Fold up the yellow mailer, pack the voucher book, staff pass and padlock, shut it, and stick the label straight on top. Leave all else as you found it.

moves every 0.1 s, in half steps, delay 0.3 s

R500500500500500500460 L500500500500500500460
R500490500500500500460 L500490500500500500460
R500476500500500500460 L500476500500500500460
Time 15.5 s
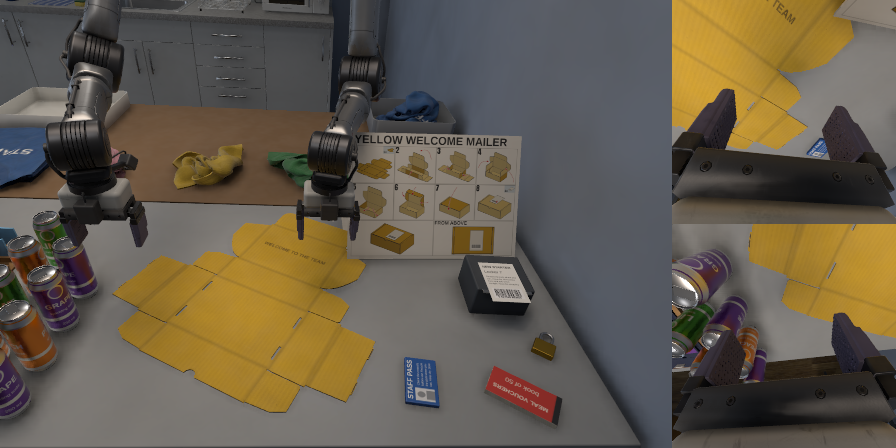C535 R405620397500600500600500505094e378566473 L501630421500600500600500505094e517574501

R500476500500500500460 L500476500
R500488500500500500460 L500488500500500500460
R500498500500500500460 L500498500500500500460
R500500500500500500460 L500500500500500500460
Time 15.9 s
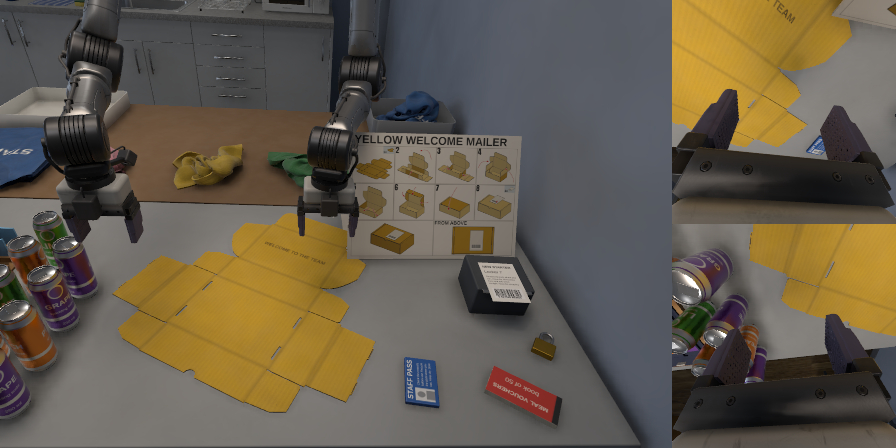C535 R405617397500600500600500505076e377566473 L501627421500600500600500505085e517574501

R498500499500500500460 L500500500500500500460
R500500500500500500460 L500500500500500500460
R500500500500500500464 L500500500500500500460
L500500500500500500464
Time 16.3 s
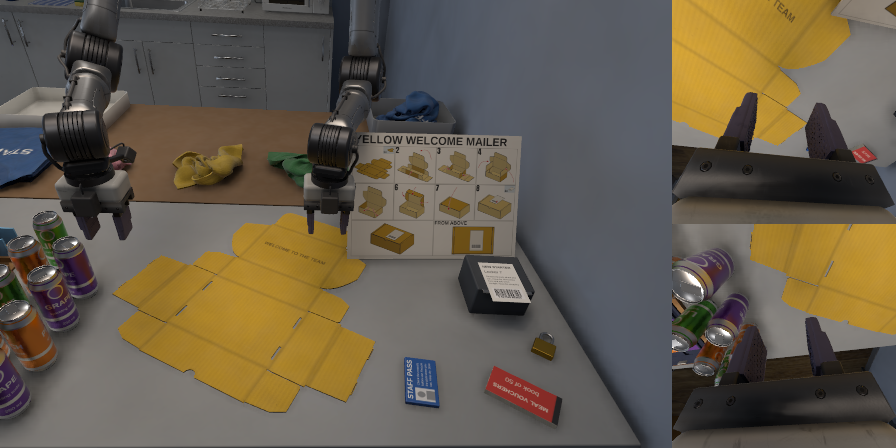C535 R405616397500600500600500505035e377566473 L501626422500600500600500505045e517574501

hold
hold
hold
B504500501
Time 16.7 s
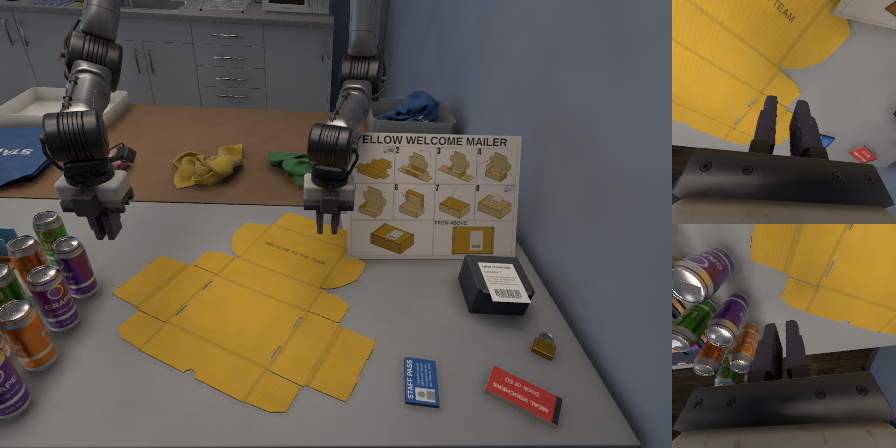C535 R405616397500600500600500505000e377566473 L501626422500600500600500505009e517574502

B515500504
B530499508
B544499511
B555499514
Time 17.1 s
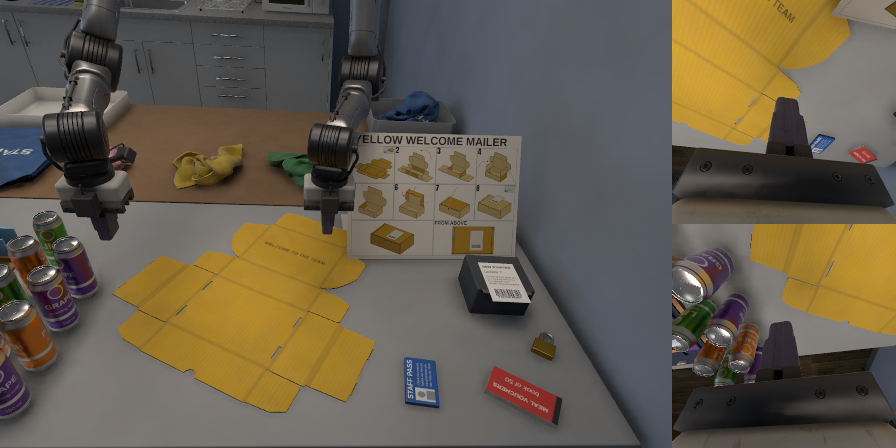C535 R406616395500600500600500506000e378566471 L501627421500600500600500506000e517574500

B562498516
B564497517
B561496516
B554496514
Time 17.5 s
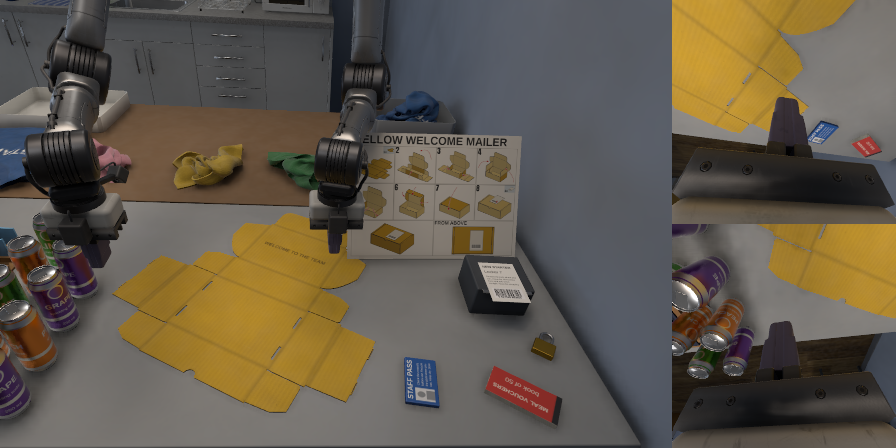C535 R411616376500600500600500509000e379566455 L505626404500600500600500509000e518574487

B544497512
B531498508
B516498504
hold
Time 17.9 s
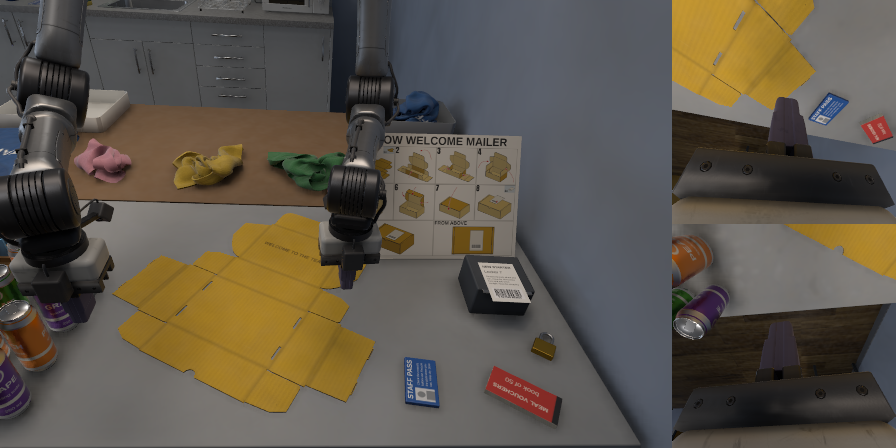C535 R418616347500600500599500513000e383565421 L511626379500600500599500513000e521574461

hold
hold
hold
hold
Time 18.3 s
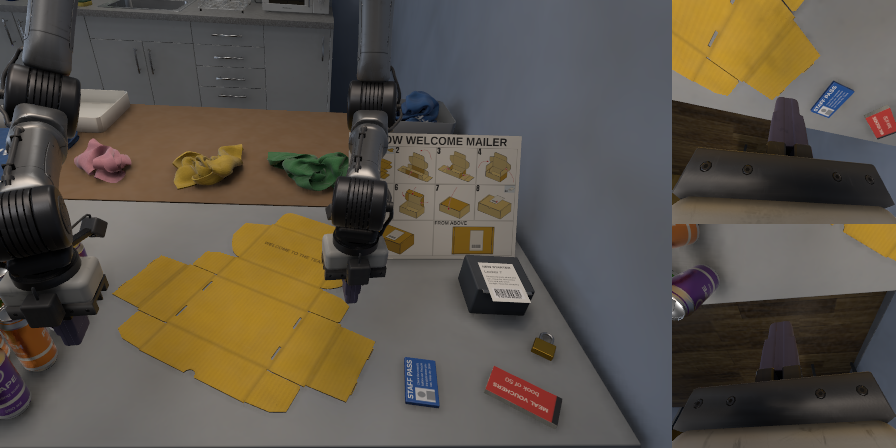C535 R418616343500600500599500514000e384565416 L511626376500600500599500514000e521574457

hold
hold
L500498497
L496494492497502500500
L491488481493506500500e514498490
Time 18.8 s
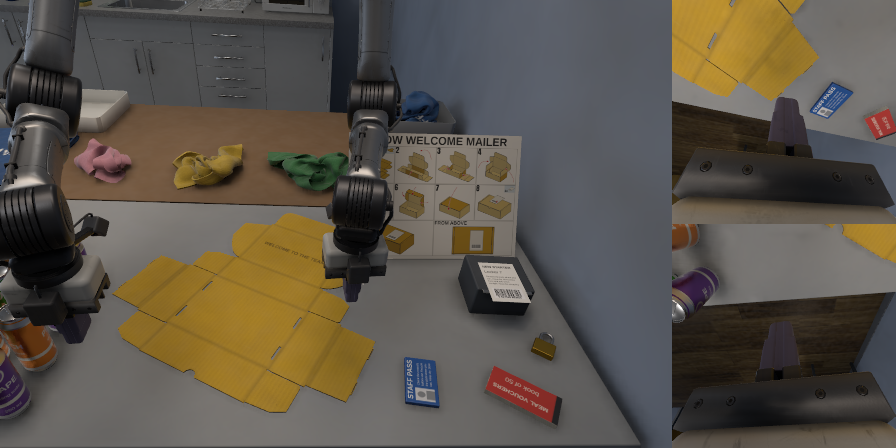C535 R419616343500600500599500514000e384566417 L511626376500600500599500514000e521574457

L485480472488510499500e524496483
L480472463487514498500e533492477
L472468460484516498500e538490471
L467464457483520500500e546486467
